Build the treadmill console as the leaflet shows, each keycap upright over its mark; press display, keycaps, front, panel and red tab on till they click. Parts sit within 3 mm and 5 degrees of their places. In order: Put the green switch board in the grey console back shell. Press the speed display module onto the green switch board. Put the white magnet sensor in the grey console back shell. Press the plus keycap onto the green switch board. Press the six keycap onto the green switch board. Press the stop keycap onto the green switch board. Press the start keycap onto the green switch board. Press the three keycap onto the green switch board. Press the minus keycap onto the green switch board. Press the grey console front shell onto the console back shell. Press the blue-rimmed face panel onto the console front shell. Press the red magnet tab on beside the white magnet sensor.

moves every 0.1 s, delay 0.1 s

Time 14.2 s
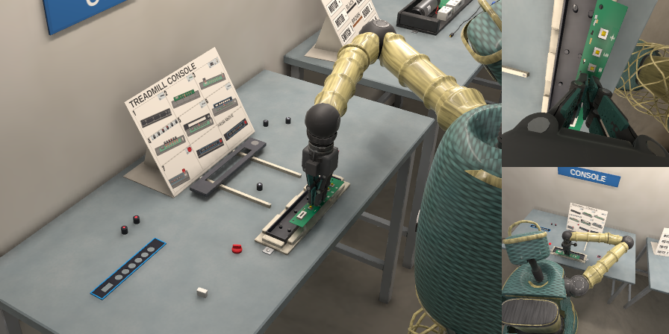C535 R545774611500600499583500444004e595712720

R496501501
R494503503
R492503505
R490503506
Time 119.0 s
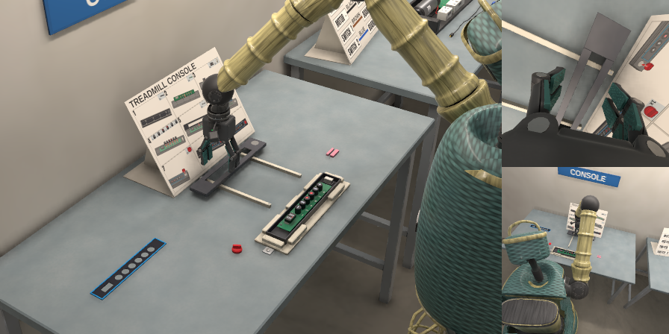C535 R478778655499600499413500548076e564637641

R499516498500502500500e491509499
R500513499e493507501
R500507499e496504501
hold
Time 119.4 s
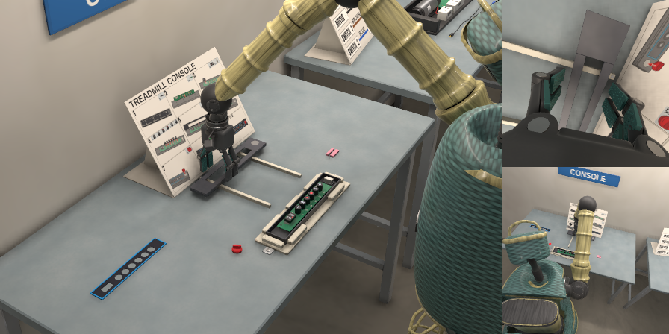C535 R477784654500600499417500555076e560640639

hold
R500500500
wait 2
R500499500500500500460
R501499500500500500460
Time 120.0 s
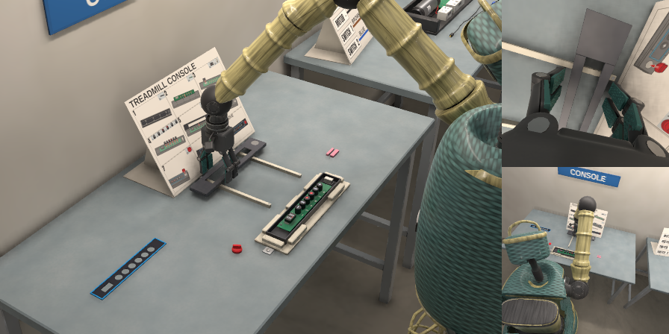C535 R477785654499600499416500555076e560641639

R500500500500500500460
R500500500500500500460
R500500500500500500490
R500500500500500500490
R500500500500500500490
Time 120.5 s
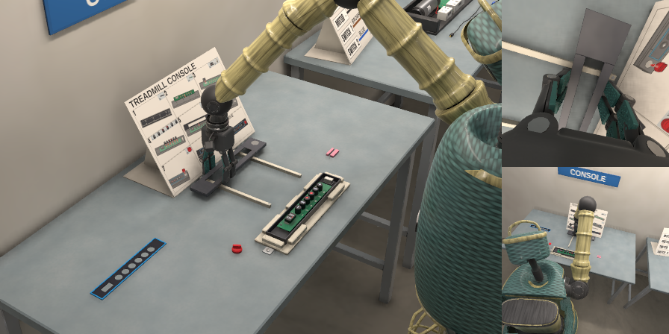C535 R477785654499600499416500555058e560641639

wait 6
R501501499
hold
hold
R500501500
hold
hold
R500498500
R500494499
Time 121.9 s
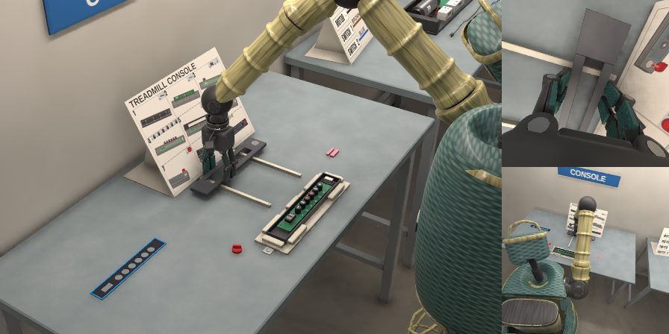C535 R477785654499600499416500555058e560641639

R501486498500498500500
R504480497501495500500
R508475496501491500500
R511474493500486499500
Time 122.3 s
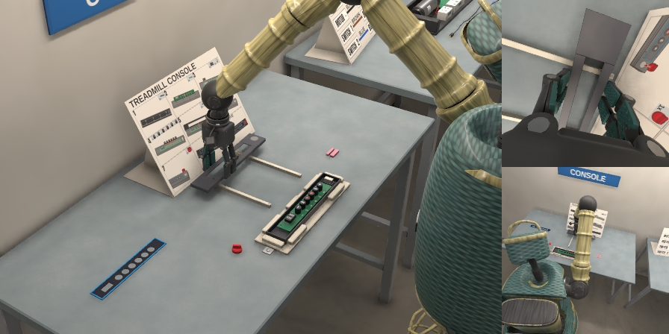C535 R478779654499600499415500552058e563637639

R514475491499479499500e523485513
R516478489500473499500e525486517
R519484488500469500500
R520489487500467500500
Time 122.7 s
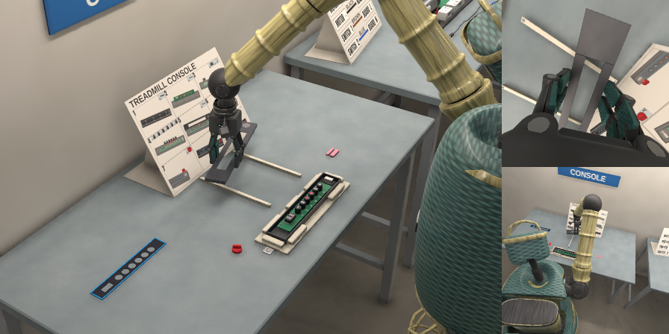C535 R484769650500600499403500523058e573630643

R521493487500467499500
R522495486500467499500
R522497487499466499500e519498524
R522497487499466500500e518501526
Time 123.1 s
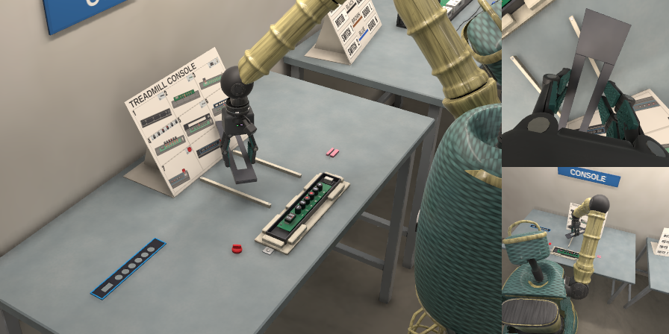C535 R493766644500600500404500473058e582627650

R522498486499466500500e517501523
R522499486500466499500e516502521
R522499486500466499500e515503520
R521499486500466500500e514504520
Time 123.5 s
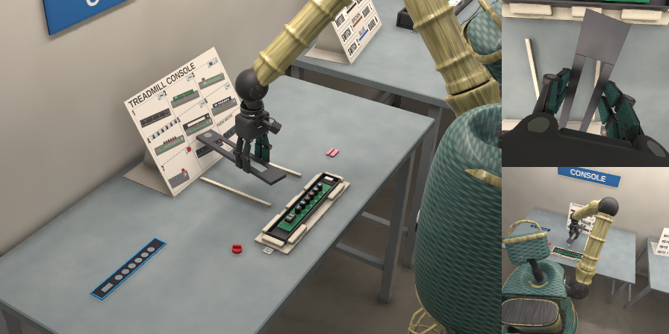C535 R503765638501600500431500428058e590627660

R521499486500466500500e514504521
R522500486500466500500e513506521
R522500486500466500500
R522501486499466500500
